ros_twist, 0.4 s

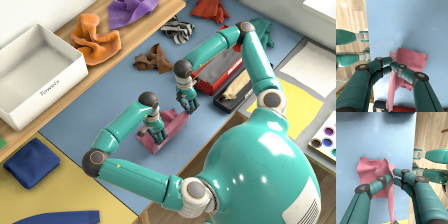R 398 -125 140, -11 1 -99, -99 1 11, 0, tips 0 -8 144, 12 9 146, -12 8 146. L 403 66 140, -9 0 -100, 100 0 -9, 0, tips 0 6 143, 12 -8 145, -12 -7 145. Base. Camera -256 684 1614, 39 -41 -82, -76 -65 -4

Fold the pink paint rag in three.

right_twist: {linear: {x: -0.064, y: 0.000, z: -0.060}, angular: {x: -0.01, y: 0.02, z: 0.00}}
right_gripper: {position: 0.000}
right_thumb: {thumb_x: 0.000, thumb_y: 0.000, thumb_z: 0.000}
right_index: {index_x: 0.000, index_y: 0.000, index_z: 0.000}
right_middle: {middle_x: 0.000, middle_y: 0.000, middle_z: 0.000}
left_twist: {linear: {x: -0.065, y: 0.000, z: -0.059}, angular: {x: -0.01, y: 0.02, z: 0.00}}
left_gripper: {position: 0.000}
left_thumb: {thumb_x: 0.000, thumb_y: 0.000, thumb_z: 0.000}
left_index: {index_x: 0.000, index_y: 0.000, index_z: 0.000}
left_middle: {middle_x: 0.000, middle_y: 0.000, middle_z: 0.000}
cmd_vel: {linear: {x: 0.000, y: 0.000}, angular: {z: 0.000}}
